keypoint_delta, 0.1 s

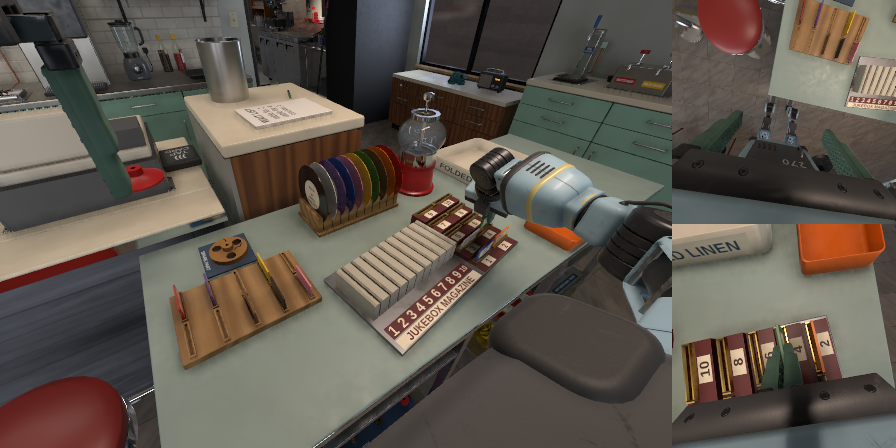R 425 476 636, 37 88 31, 64 0 -77, 3. L -192 88 130, 0 100 0, 85 0 53, 110. Base. Head -32 38. Camera 554, 0 62 79, 100 0 0

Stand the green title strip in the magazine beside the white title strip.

R501504501503500497497500503 B500500500
